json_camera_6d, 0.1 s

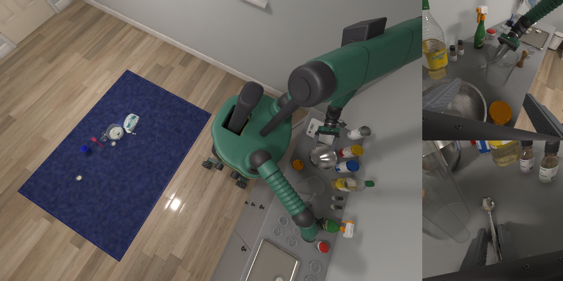R 687 452 1142, 49 -38 79, 71 69 -11, 20. L 731 53 1057, -10 96 26, -100 -10 0, 110. Base. Camera 2012, 4 -29 -95
{"right": {"position": [0.687, 0.452, 1.142], "rotation": [0.504, -0.616, -0.606, 0.712, 0.693, -0.112], "gripper": 0.020}, "left": {"position": [0.731, 0.053, 1.057], "rotation": [-0.021, 0.257, -0.966, -0.995, -0.099, -0.004], "gripper": 0.110}, "base": [0.000, 0.000, 0.000]}

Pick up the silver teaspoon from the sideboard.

{"right": {"position": [0.688, 0.451, 1.144], "rotation": [0.503, -0.616, -0.606, 0.712, 0.693, -0.113], "gripper": 0.020}, "left": {"position": [0.731, 0.053, 1.057], "rotation": [-0.022, 0.257, -0.966, -0.995, -0.099, -0.004], "gripper": 0.110}, "base": [0.000, 0.000, 0.000]}
